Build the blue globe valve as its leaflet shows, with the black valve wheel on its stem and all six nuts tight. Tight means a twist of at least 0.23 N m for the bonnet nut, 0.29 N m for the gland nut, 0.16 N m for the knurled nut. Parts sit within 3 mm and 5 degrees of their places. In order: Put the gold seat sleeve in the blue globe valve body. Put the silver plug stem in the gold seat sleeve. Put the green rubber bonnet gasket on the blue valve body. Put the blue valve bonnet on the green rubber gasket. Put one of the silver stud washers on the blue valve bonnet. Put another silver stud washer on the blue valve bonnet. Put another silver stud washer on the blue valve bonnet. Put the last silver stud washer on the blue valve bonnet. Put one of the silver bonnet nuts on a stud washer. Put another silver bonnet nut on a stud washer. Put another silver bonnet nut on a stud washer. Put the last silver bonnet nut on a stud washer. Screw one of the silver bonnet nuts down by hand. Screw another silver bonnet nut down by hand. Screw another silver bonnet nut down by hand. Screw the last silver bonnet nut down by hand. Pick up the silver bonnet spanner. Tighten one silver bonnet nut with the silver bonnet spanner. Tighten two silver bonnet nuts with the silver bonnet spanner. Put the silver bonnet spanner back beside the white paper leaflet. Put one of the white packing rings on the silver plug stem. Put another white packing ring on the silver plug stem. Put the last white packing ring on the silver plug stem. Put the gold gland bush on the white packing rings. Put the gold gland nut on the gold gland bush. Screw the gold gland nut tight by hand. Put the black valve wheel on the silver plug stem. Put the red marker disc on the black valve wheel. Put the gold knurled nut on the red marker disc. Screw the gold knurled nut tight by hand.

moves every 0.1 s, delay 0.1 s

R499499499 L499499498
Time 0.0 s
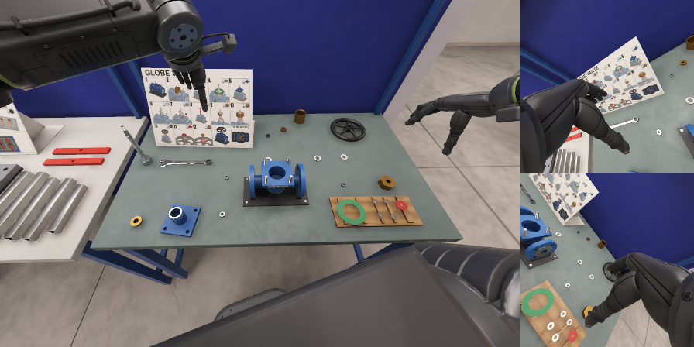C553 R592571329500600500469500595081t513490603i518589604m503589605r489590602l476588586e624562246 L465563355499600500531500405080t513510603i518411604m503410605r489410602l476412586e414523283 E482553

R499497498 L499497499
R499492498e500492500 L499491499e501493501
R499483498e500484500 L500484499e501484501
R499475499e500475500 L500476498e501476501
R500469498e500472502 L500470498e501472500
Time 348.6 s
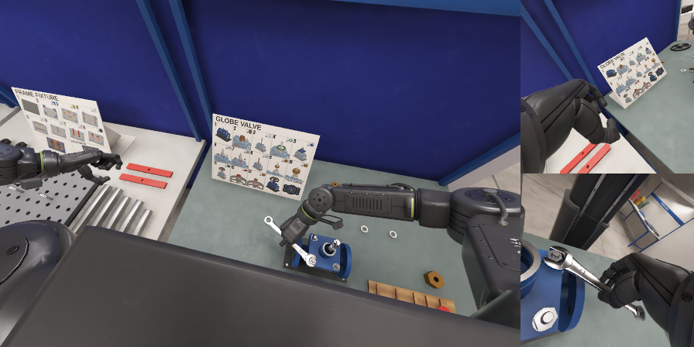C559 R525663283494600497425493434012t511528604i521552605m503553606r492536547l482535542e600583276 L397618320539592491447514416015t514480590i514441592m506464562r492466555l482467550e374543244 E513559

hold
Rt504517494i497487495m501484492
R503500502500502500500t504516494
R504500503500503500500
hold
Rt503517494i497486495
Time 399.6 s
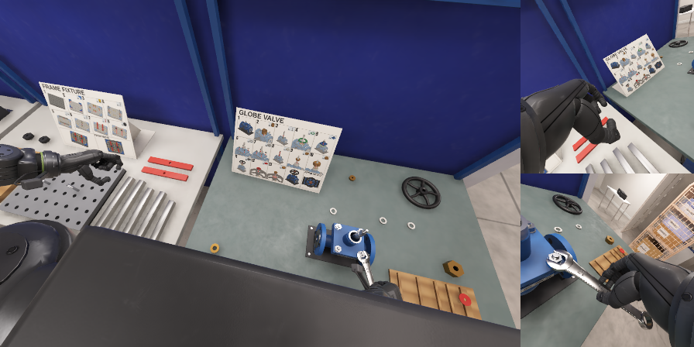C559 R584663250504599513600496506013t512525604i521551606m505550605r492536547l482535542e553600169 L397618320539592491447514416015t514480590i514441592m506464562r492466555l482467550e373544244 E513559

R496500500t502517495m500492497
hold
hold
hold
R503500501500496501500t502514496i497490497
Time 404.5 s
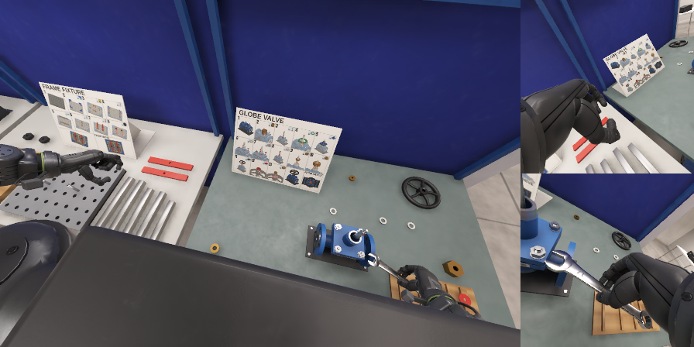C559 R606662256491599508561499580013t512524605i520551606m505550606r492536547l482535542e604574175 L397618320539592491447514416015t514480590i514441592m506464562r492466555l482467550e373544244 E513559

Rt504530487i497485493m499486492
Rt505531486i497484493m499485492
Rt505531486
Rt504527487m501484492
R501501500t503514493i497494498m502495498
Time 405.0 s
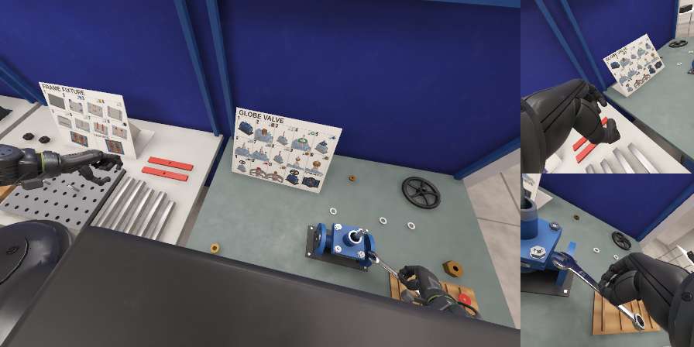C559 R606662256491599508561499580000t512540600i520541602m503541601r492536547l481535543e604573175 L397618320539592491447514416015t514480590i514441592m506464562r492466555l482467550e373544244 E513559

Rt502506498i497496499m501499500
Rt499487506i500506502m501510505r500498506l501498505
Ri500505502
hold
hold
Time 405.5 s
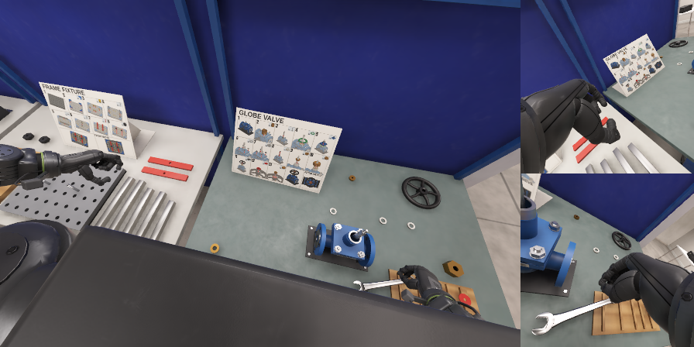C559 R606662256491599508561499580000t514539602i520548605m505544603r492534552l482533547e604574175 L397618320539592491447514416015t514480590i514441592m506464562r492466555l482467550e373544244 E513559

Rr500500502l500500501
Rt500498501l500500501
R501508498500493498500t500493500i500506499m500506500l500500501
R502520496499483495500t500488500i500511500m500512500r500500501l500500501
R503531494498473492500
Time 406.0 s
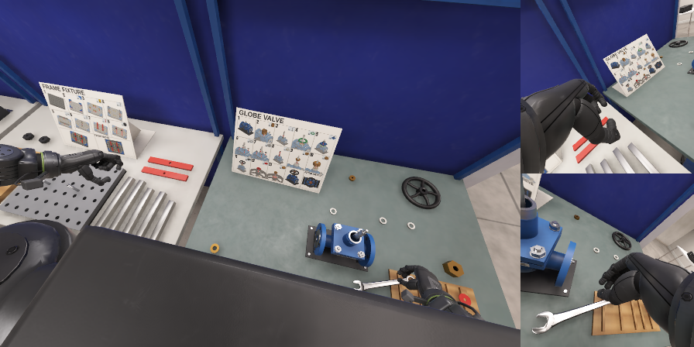C559 R607663256491599508559499581008t513529605i520550605m506550605r492534554l482533549e604574175 L397618320539592491447514416015t514480590i514441592m506464562r492466555l482467550e373544244 E513559

R503537494498468491500
R503540494498465490500
R502541495498465490500
R501537496498468491500
R500531497498474492500
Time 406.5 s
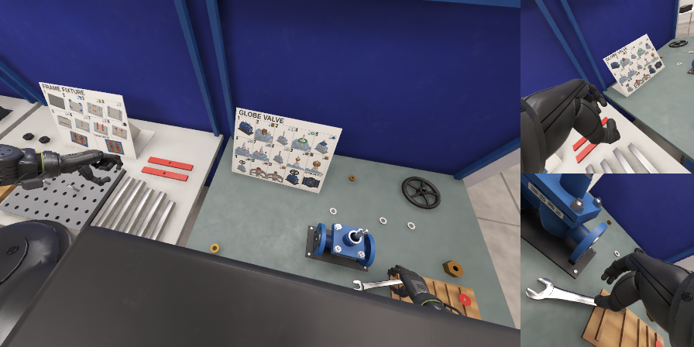C559 R608679254503600504516496599029t513519604i520560606m506560605r492534555l482533550e606580181 L397618320539592491447514416015t514480590i514441592m506464562r492466555l482467550e373544244 E513559

R500522498499482495500
R500513499
R500506500
hold
R500501500500500500500
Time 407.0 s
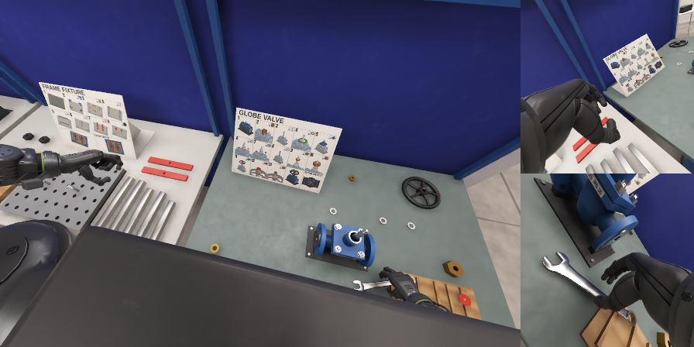C559 R608688253509600504490497599029t513519604i520560606m506560605r492534555l482533550e606586185 L397618320539592491447514416015t514480590i514441592m506464562r492466555l482467550e373544244 E513559

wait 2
R501501500
R500506500
R500512500
R500515500
R500513500
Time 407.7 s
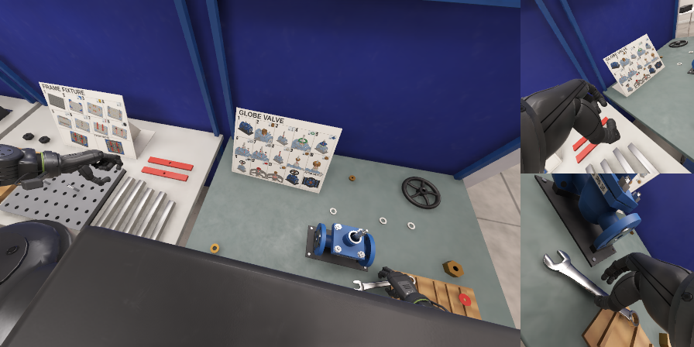C559 R608691253509600504490497599029t513519604i520560606m506560605r492534555l482533550e605587186 L397618320539592491447514416015t514480590i514441592m506464562r492466555l482467550e373544244 E513559

R500509500
R500504499
hold
hold
Rt500505500i500494500m500495500
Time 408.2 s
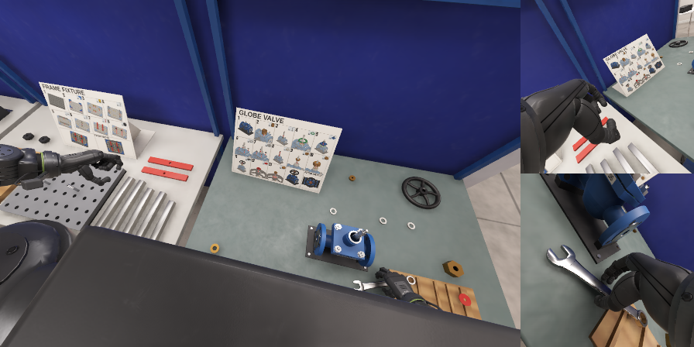C559 R608694253509600504490497599029t513519604i520560606m506560605r492534555l482533550e603591186 L397618320539592491447514416015t514480590i514441592m506464562r492466555l482467550e373544244 E513559

Rm500489500
Rt500505500i500494499m500493500
Rt500504500i500494500m500495500
Rt500504499i500497499m499499499
Rt502518494i499491497m499492496r500500499l501500499
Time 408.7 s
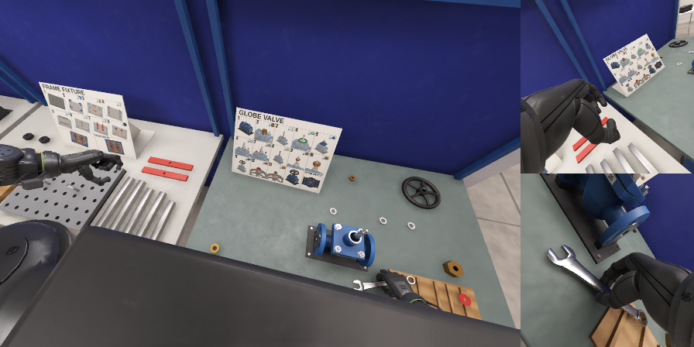C559 R608694253509600504490497599016t513523605i520552606m506552605r492534555l482533550e603591186 L397618320539592491447514416015t514480590i514441592m506464562r492466555l482467550e373544244 E513559

Rt504532485i498485493m499485492r500500498l501500498
Rt505536480i497482491m499483490
Rt505536480i496480491m499481490r500500498l500500498
Rr500500498l500500498
Rt504534482i496481492m498482491r500500498
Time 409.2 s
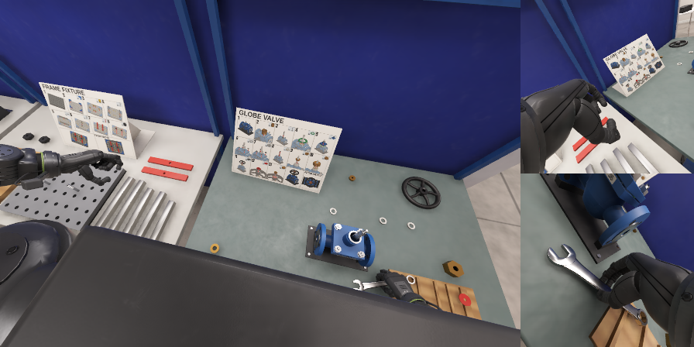C559 R608694253509600504490497599011t513526604i522550605m505551604r492534553l482533547e603591186 L397618320539592491447514416015t514480590i514441592m506464562r492466555l482467550e373544244 E513559

Rt504531484i495484493m500484492r500500498l500500498
Rt503528488i494487495m499487494r500500498
Rt505522491i494492496m497490495r500500498l500501498
Rt505518494i496493498m498492497r500500498
Rt505515495i497494498m500493497r500501498l500501498
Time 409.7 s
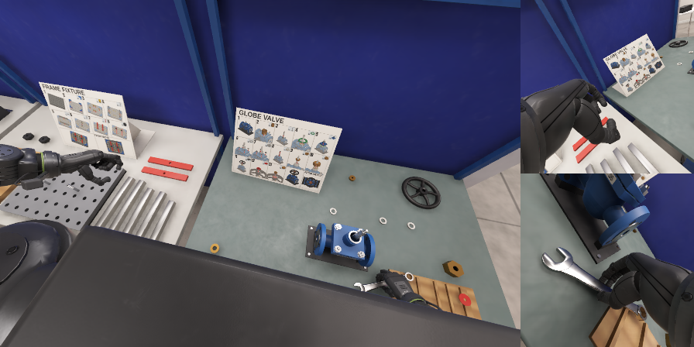C559 R608694253509600504490497599012t512526604i521550605m505551605r492534549l482534544e603591186 L397618320539592491447514416015t514480590i514441592m506464562r492466555l482467550e373544244 E513559

Rt503515495i498492497
Rm499492496l500501499
Rt502519493i498490496m499490495r500501499
Rt503523491i498488495m499489495
Rt503526489i498486495m499487494
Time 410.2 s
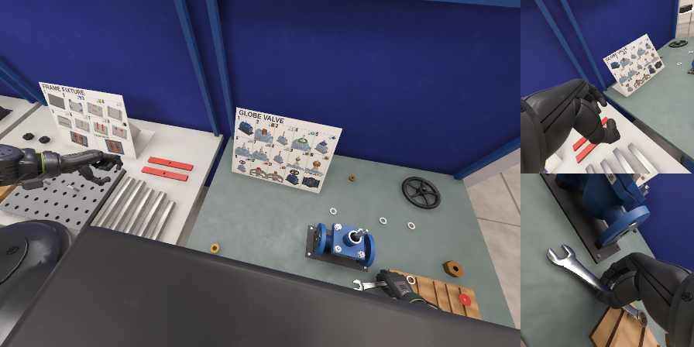C559 R608694253509600504490497599013t513525604i520551605m505551605r492535547l482535543e603591186 L397618320539592491447514416015t514480590i514441592m506464562r492466555l482467550e373544244 E513559

Rt504528488i498486494
hold
R500500499t503527488
Rt503523491i498489495m499490495
Rt502518494i498491497m500492497
Rt502514496i498493498m500494498
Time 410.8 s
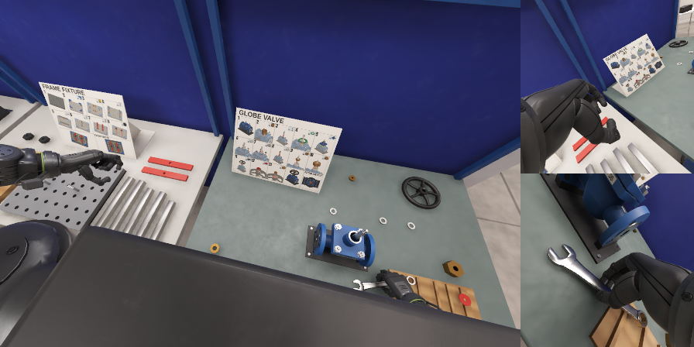C559 R608694253509600504490497599012t513525604i520550605m505550605r492536547l482535543e603591186 L397618320539592491447514416015t514480590i514441592m506464562r492466555l482467550e373544244 E513559

Rt501512497i498494498m500495498
Rt501509497i499495498m500496498
Rt501508498
Ri500495499
Rt501513496i499493498m499494498
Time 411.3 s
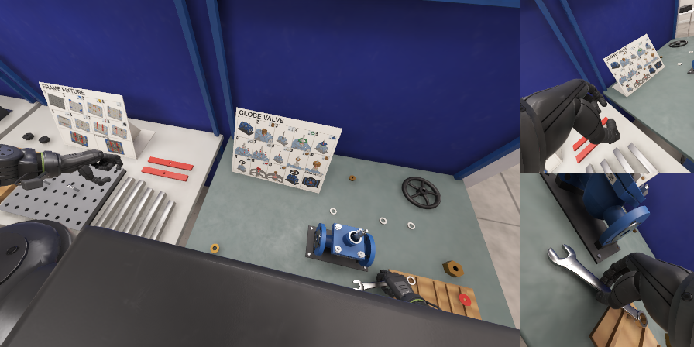C559 R608694253509600504490497599014t513524604i519551605m506551605r492536547l482535543e603591186 L397618320539592491447514416015t514480590i514441592m506464562r492466555l482467550e373544244 E513559

Rt502516495i499492497m499493497
hold
R501499500t501515495
R501493500
R500487500500501500500
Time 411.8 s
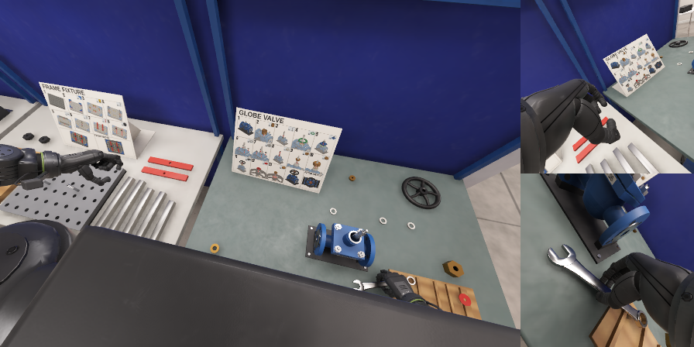C559 R608694253509600504490497599013t513525604i520550605m505550605r492536547l482535543e603591186 L397618320539592491447514416015t514480590i514441592m506464562r492466555l482467550e373544244 E513559

R500481500500504500500t502516495
R500478500500507500500i498492497m500493497
R500479500500511501500
R500480500501513501500t501516495
R500482500501515501500
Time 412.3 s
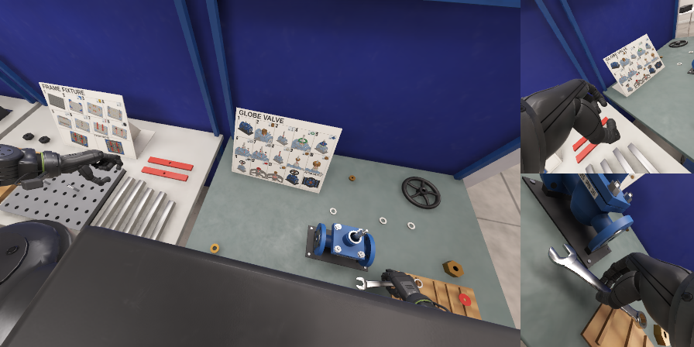C559 R608686253509600503499497600013t513525604i519551605m506550605r492536547l482535543e605585184 L397618320539592491447514416015t514480590i514441592m506464562r492466555l482467550e373544244 E513559

R500482499501515501500e498491491
R499482499500515501500e498491491
R498482499501515501500e497492491
R496483498501515501500e493495489
R495484498501515501500e491496488
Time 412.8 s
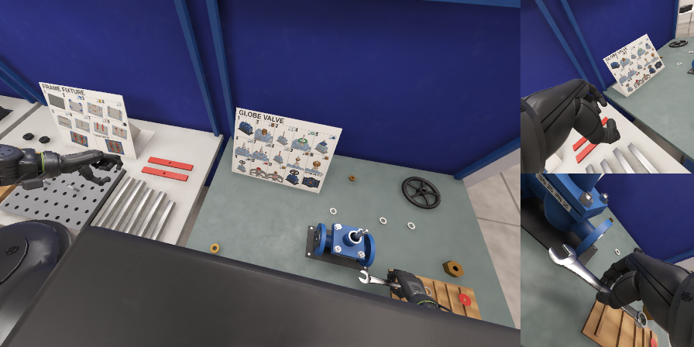C559 R607678253508600502522496597013t513525604i519551605m506550605r492536547l482535543e604580179 L397618320539592491447514416015t514480590i514441592m506464562r492466555l482467550e373544244 E513559

R494484497501515501500
R493484497500515501500
R493484496500515501500
R492485496501515501500
R492485496501515501500
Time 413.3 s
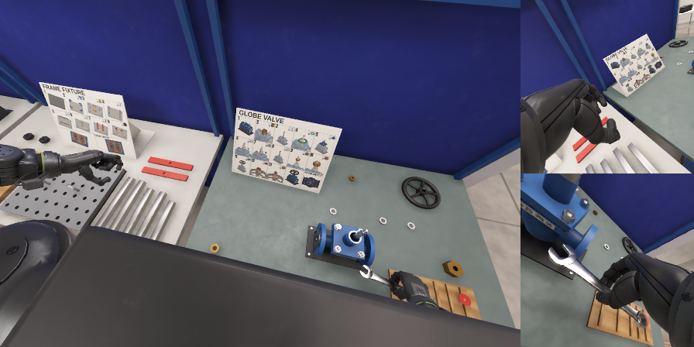C559 R604671251507600501544496590013t513525604i519551605m506550605r492536547l482535543e600579174 L397619320539592491447514416015t514480590i514441592m506464562r492466555l482467550e373544244 E513559

R491486496501515501500
R491486496500515501500
R491486496500515501500
R491485496501515501500
R491486496501515501500e482505491
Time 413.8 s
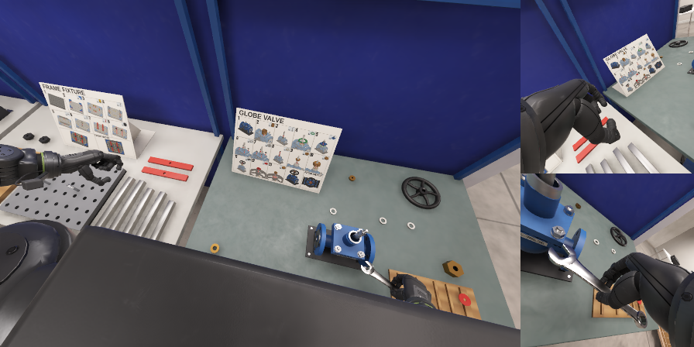C559 R600664250505600500564496577013t513525604i519551605m506550605r492536547l482535543e592581169 L397619320539592491447514416015t514480590i514441592m506464562r492466555l482467550e373544244 E513559

R491486495501515501500
R491487495500515501500
R490487495500515501500
R489489495501515501500
R488492495501514501500
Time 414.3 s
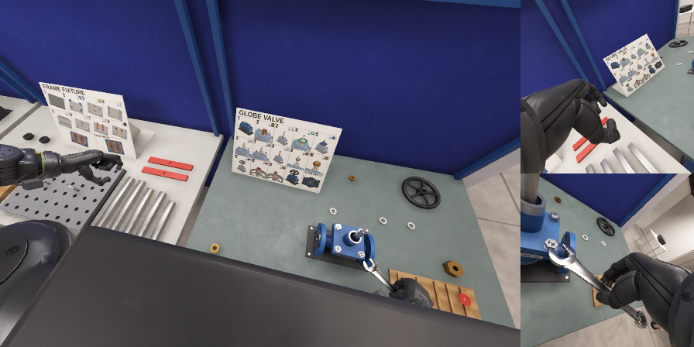C559 R596658247504600500580497560013t513525604i519551605m506550605r492536547l482535543e583583165 L397619320539592491447514416015t514480590i514441592m506464562r492466555l482467550e373544244 E513559

R488497494500514500500
R490502495500513500500t500516495i500493498
R493507497500512501500e481514502
R496510498501509501500
R498510499500507501500
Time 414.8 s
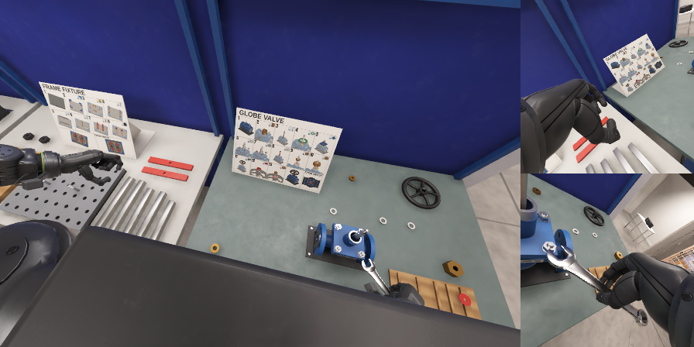C559 R591658245503600501590497543013t512525604i520551605m506551605r492536547l482535543e572589163 L397619320539592491447514416015t514480590i514441592m506464562r492466555l482467550e373544244 E513559

R499509499500505501500t501514496m499493497
R500507500500504500500t501513496
R501506500i499494498m499494497
R501504500
R501503500500501501500
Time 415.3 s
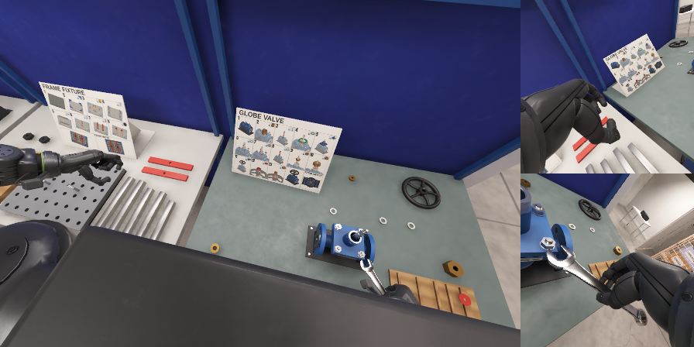C559 R591662245503600501593497537013t512525604i520550605m505551605r492536547l482535543e568592165 L397619320539592491447514416015t514480590i514441592m506464562r492466555l482467550e373544244 E513559

hold
R501501500t502514496i498493498
R501500500500500500500
hold
hold
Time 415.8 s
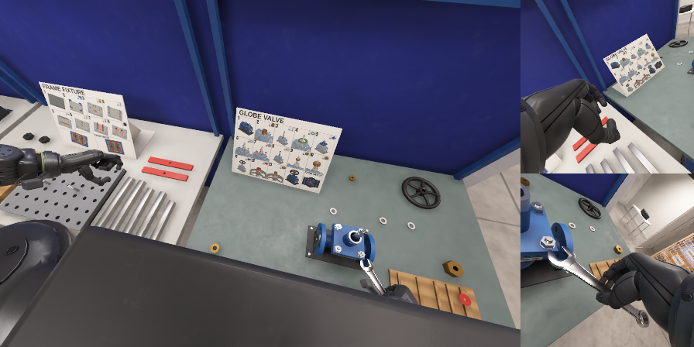C559 R590663245502600501593498536013t512525604i519551605m505551605r492536547l482535543e568593165 L397619320539592491447514416015t514480590i514441592m506464562r492466555l482467550e373544244 E513559

hold
R500501500500501499500
R499502502501502498500
R498503503501503497500t501513496m500494498
R497504504502504497500
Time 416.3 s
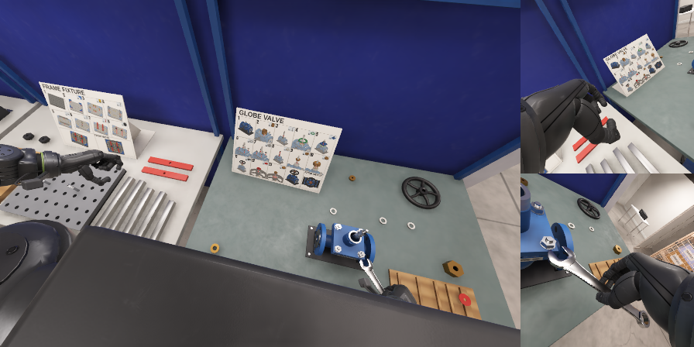C559 R590663246504600501594496535013t512525604i519551605m505551605r492536547l482535543e567593165 L397618320539592491447514416015t514480590i514441592m506464562r492466555l482467550e373544244 E513559

R498503504501503497500
R498502504
R501501503
R504501503500498500500t500512497i499494498m500495498
R507500503501497500500t501511497
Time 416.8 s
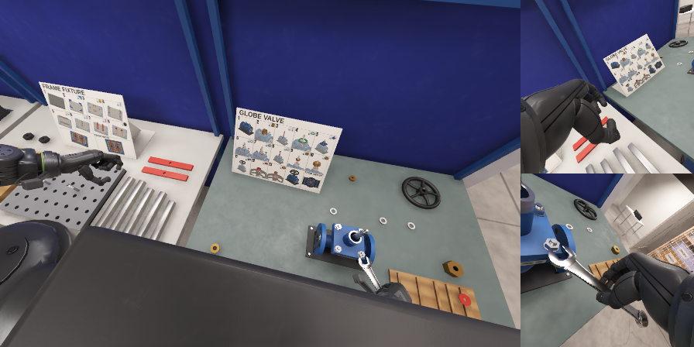C559 R589664247507600502595492532013t512525604i519551605m505551605r492536547l482535543e563597167 L397619320539592491447514416015t514480590i514441592m506464562r492466555l482467550e373544244 E513559

R507500503500495500500
R507500503500494500500
R507500503500493500500
R508499503500492501500
R508499503500492501500e519492499
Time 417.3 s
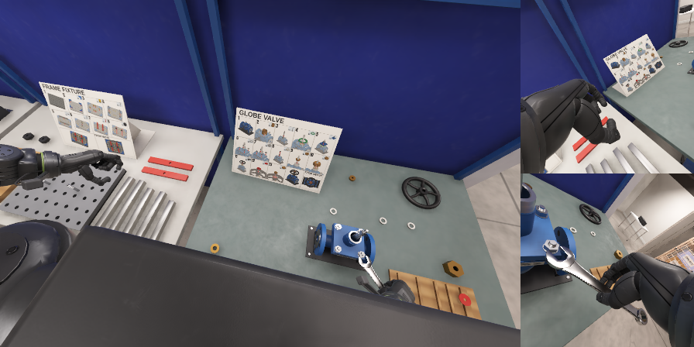C559 R592664248507600503592492540014t512525604i519550605m505551605r492536547l482535543e567595167 L397619320539592491447514416015t514480590i514441592m506464562r492466555l482467550e373544244 E513559

R507500503500492500500e519493500
R507500503500493500500
R507500504500493500500
R506499504500493500500
R504500504500494500500
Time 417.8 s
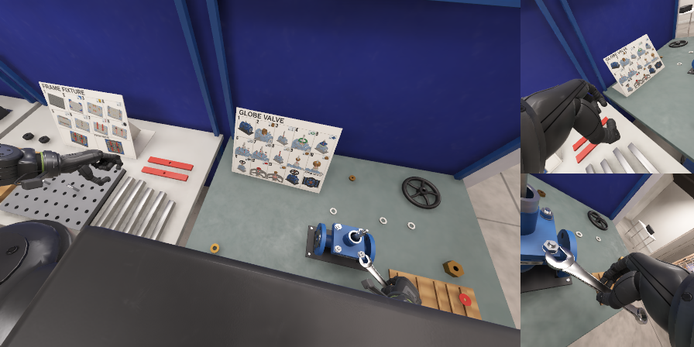C559 R595664250507600503586493550014t512525604i519550605m505551605r492536547l482535543e575592167 L397618320539592491447514416015t514480590i514441592m506464562r492466555l482467550e373544244 E513559

R501500504
R500500504
R499500504
R498500504
R498500504
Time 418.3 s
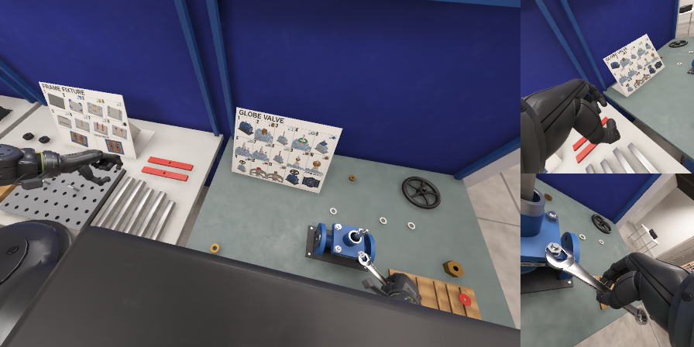C559 R595664252506600504584493553014t512525604i519550605m505551605r492536547l482535543e577592168 L397618320539592491447514416015t514480590i514441592m506464562r492466555l482467550e373544244 E513559

R498499505
R499499505
R499500504
R500500502
hold
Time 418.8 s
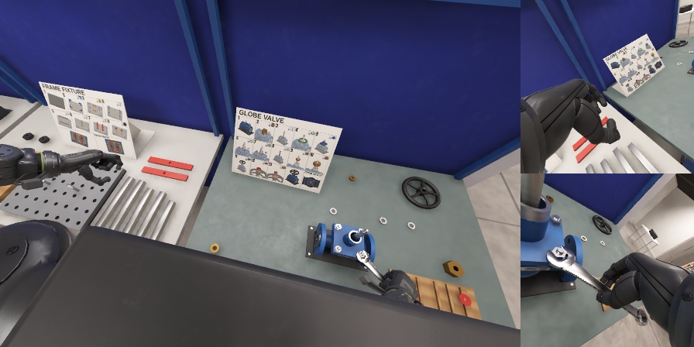C559 R594664254507600504584493553014t512525604i519550605m505551605r492536547l482535543e577594169 L397618320539592491447514416015t514480590i514441592m506464562r492466555l482467550e373544244 E513559

hold
R500500499501501500500
R497500498501504499500t503511497
R495500497501507498500
R494499497501509498500
R494499497501509498500
R494500497501509499500
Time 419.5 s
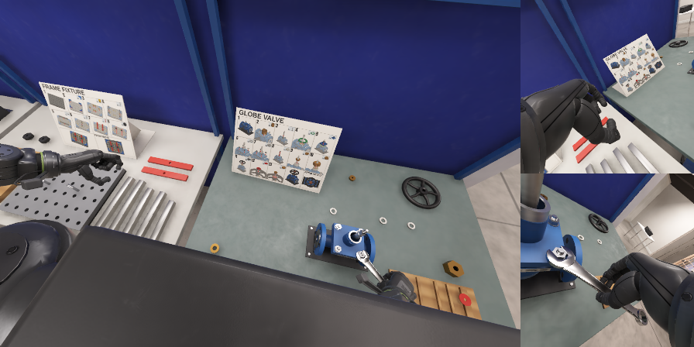C559 R592664253509600504588490547014t513525604i519551605m505551605r492536547l482535543e571596169 L397618320539592491447514416015t514480590i514441592m506464562r492466555l482467550e373544244 E513559

R494500497500510500500
R493500497500510500500
R493500497500510500500e485507503
R493500497500509500500t502511497m500493497
R493500498500509500500
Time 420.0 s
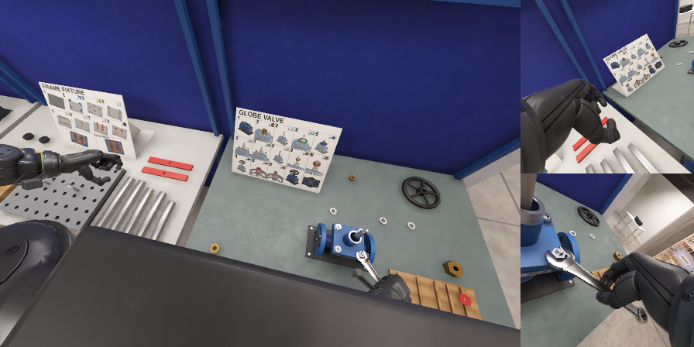C559 R590664252510599504593489534014t512525604i519551605m505552605r492536547l482535543e563599169 L397618320539592491447514416015t514480590i514441592m506464562r492466555l482467550e373544244 E513559

R493500498500509500500
R492500498500510500500
R492500498500510500500
R492500498500510501500
R502499500500498500500
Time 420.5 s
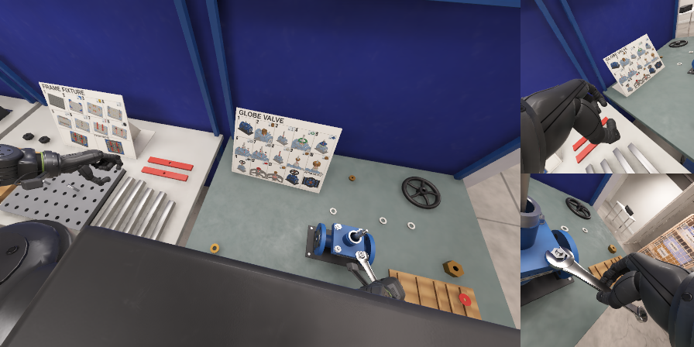C559 R587664251511599502597489521013t512526604i519551606m506552605r492536547l482535543e556603172 L397618320539592491447514416015t514480590i514441592m506464562r492466555l482467550e373544244 E513559

R504499501500494500500t502509497i499492497
hold
hold
Rt502511497i500494498
hold
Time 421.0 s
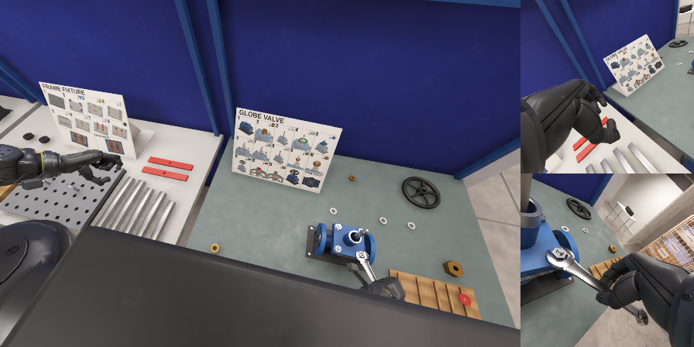C559 R587664251511599502597489523014t512524604i519550605m506551605r492536547l482535543e557602171 L397618320539592491447514416015t514480590i514441592m506464562r492466555l482467550e373544244 E513559

R501500500t503517495i499492497m499492496
hold
Rt503518494i498491497
Rt502517495
Ri499492497m499492497
hold
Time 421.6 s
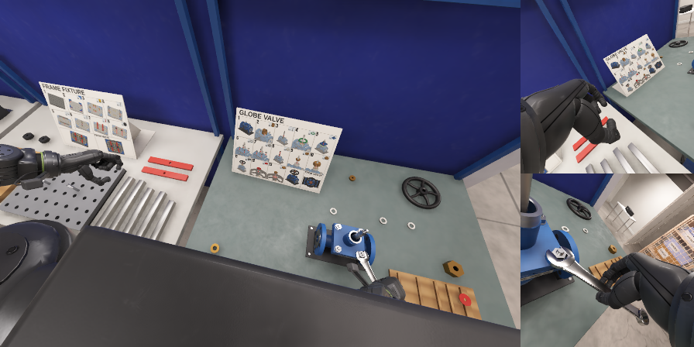C559 R587664251511599502597489523013t513525604i520550605m506550605r492536547l482535543e557602171 L397618320539592491447514416015t514480590i514441592m506464562r492466555l482467550e373544244 E513559

Rt502515495i499493497m499493497
Rt502513496i498493498
R500500500500502500500t502512497i498494498m500494498
R497500499500506500500
R495500499500508501500
R495500499500507501500t502511497i500494498
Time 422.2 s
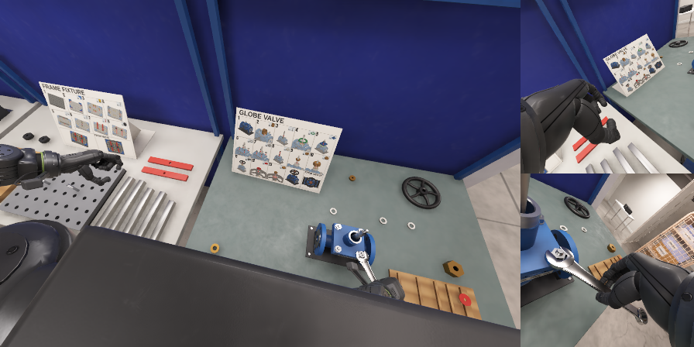C559 R587664251511599502598489519013t513525604i519550605m506551606r492536547l482535543e556603172 L397618320539592491447514416015t514480590i514441592m506464562r492466555l482467550e373544244 E513559

Rt502509497i500494498m499494497
R498500500500501500500t502507498i499494498
R499499500
Rt502509498m500492497
Rt502512497i499492497m500491496
hold
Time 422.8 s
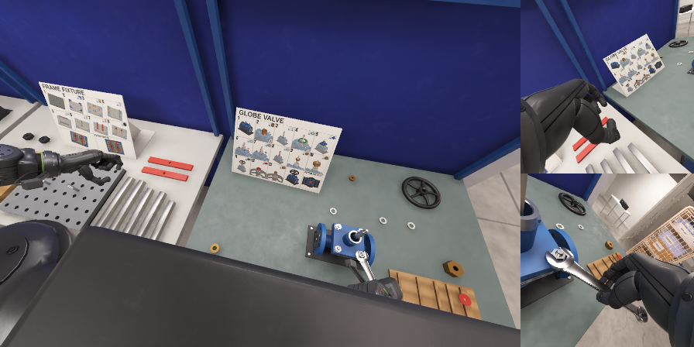C559 R586664251511599502598489515014t512525604i520551605m505552606r492536547l482535543e553604173 L397618320539592491447514416015t514480590i514441592m506464562r492466555l482467550e373544244 E513559

R499500500500501500500t503511497
R498500499500503500500i499493498m499492497
R497500499500504500500
hold
R499500500t502510497i499494498m500493497
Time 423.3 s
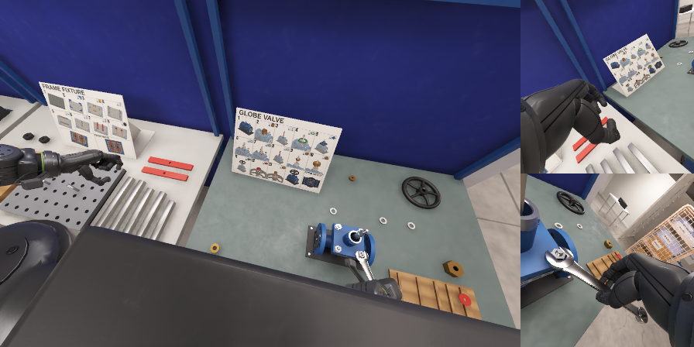C559 R585664251511599501599489512013t513525604i520551605m505551605r492536547l482535543e551604173 L397618320539592491447514416015t514480590i514441592m506464562r492466555l482467550e373544244 E513559

Rt502509498
Rm500494497
Rt502508498
Ri499495498
Rm500495498
R502500500500499500500
R504500500500496500500t502510497m500494497
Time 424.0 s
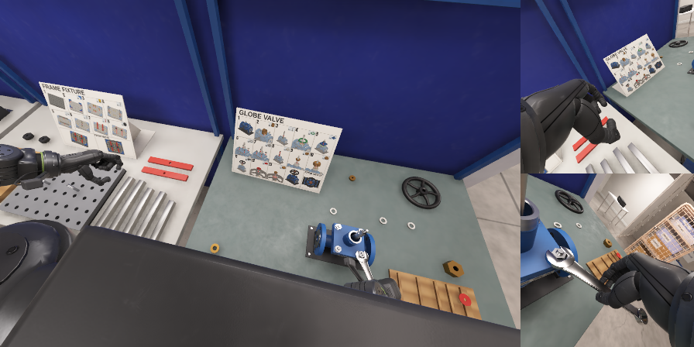C559 R585664251511599501599489511014t513524605i520551605m505551605r492536547l482535543e551605174 L397618320539592491447514416015t514480590i514441592m506464562r492466555l482467550e373544244 E513559

R505500501500494501500i499494498
R505499501500495503500t502511497e515496496
R505499500499497503500t502513496i499493498m499494497
R503499498t502515496m499493497
R502500495500499501500
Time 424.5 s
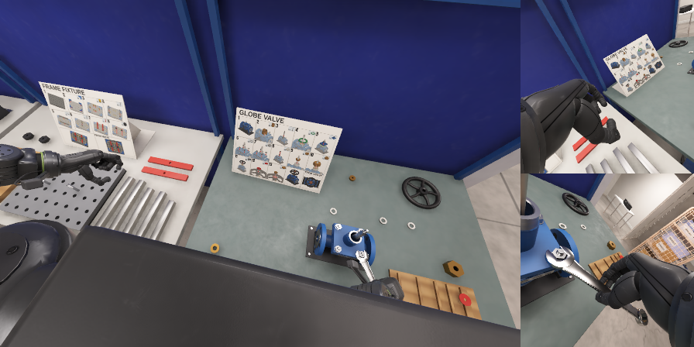C559 R586664251508600501598492517013t513524604i520550605m505550605r492536547l482535543e555603172 L397618320539592491447514416015t514480590i514441592m506464562r492466555l482467550e373544244 E513559

R501500492
R500500490t501513496
R501499489
R501499489t501511497i499494498m500495498
R501498490i499495498
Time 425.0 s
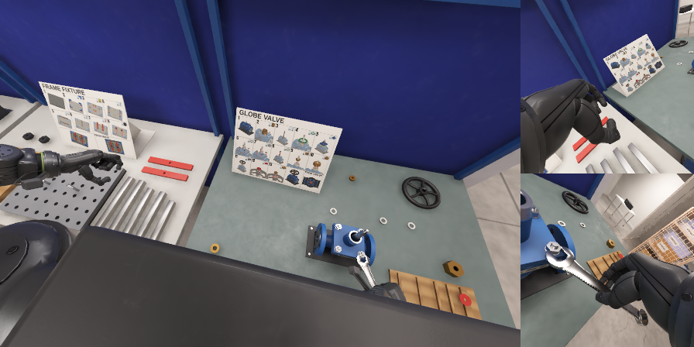C559 R586664247508600501598492518013t513524605i520550605m505550605r492536547l482535543e556601170 L397618320539592491447514416015t514480590i514441592m506464562r492466555l482467550e373544244 E513559

R500497491t501510497
R500497494
R500497496t501511497
Rt501513497i499494498m499494498
Rt501514496i499493498
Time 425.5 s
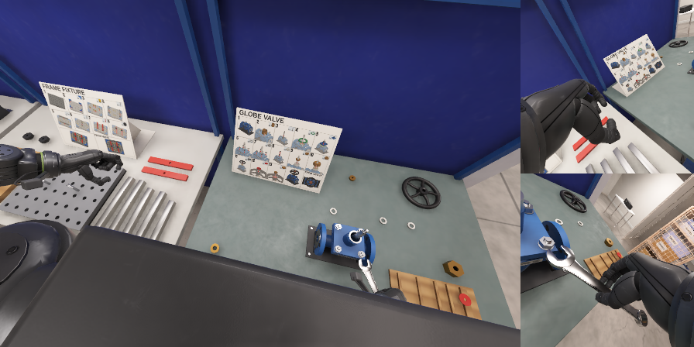C559 R586663244508600502598492518014t513524604i520550605m506550605r492536547l482535543e555598167 L397618320539592491447514416015t514480590i514441592m506464562r492466555l482467550e373544244 E513559

hold
Rt501512496i498494498
Rt501511497m500495497
R501500500t501510497i499495498
Rm500495498
